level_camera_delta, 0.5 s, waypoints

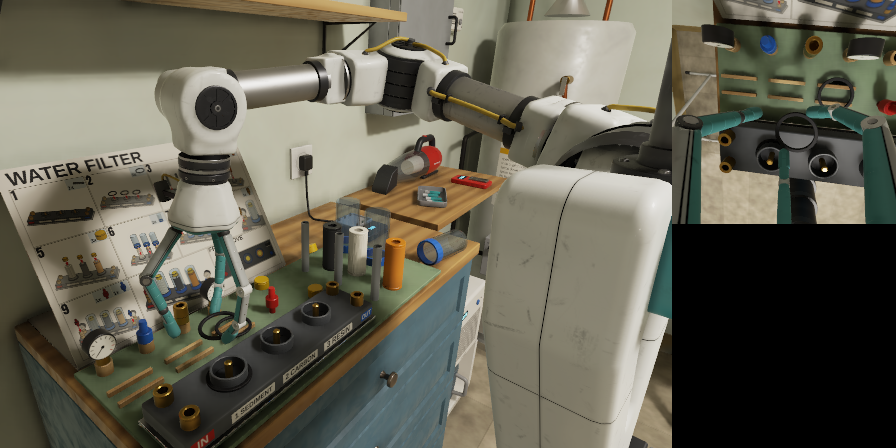R -170 350 489, -7 100 -4, 89 9 46, 65, tips 0 -39 200, 34 19 200, -34 20 199. Base. Camera 433, 1 38 93, 100 -2 0

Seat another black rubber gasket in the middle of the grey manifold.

R578507504494505508499t500500500i499500500m501500500 B500500500
